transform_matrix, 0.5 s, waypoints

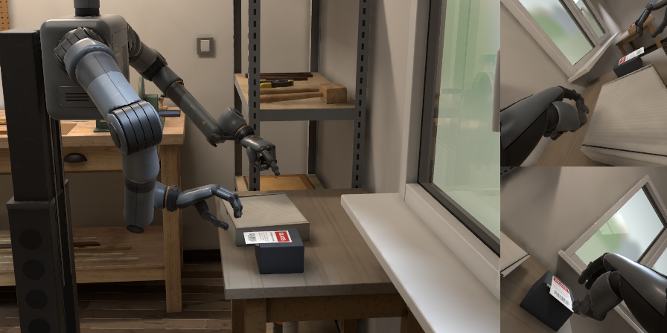R 413 -188 129, 71 -14 -69, 70 4 71, 31, tips 17 23 124, 26 70 125, 6 70 125, -15 70 121. L 513 210 121, 25 -25 -93, -66 66 -36, 0, tips 35 -77 94, 30 -110 121, 6 -40 65, -13 -37 60. Base. Camera 446 -1736 699, 1 96 -27, 100 -1 0
right matrix: 0.070 0.698 0.713 0.413 0.989 0.044 -0.140 -0.188 -0.129 0.715 -0.687 0.129; gripper: 0.031; thumb: 0.017 0.023 0.124; index: 0.026 0.070 0.125; middle: 0.006 0.070 0.125; ring: -0.015 0.070 0.121
left matrix: -0.710 -0.657 0.253 0.513 -0.704 0.664 -0.252 0.210 -0.003 -0.357 -0.934 0.121; gripper: 0.000; thumb: 0.035 -0.077 0.094; index: 0.030 -0.110 0.121; middle: 0.006 -0.040 0.065; ring: -0.013 -0.037 0.060
base: 0.000 0.000 0.000

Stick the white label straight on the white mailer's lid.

right matrix: 0.089 0.468 0.879 0.426 0.993 0.032 -0.117 -0.187 -0.083 0.883 -0.462 0.080; gripper: 0.030; index: 0.025 0.070 0.125
left matrix: -0.710 -0.657 0.254 0.514 -0.704 0.664 -0.252 0.210 -0.003 -0.357 -0.934 0.122; thumb: 0.035 -0.077 0.095
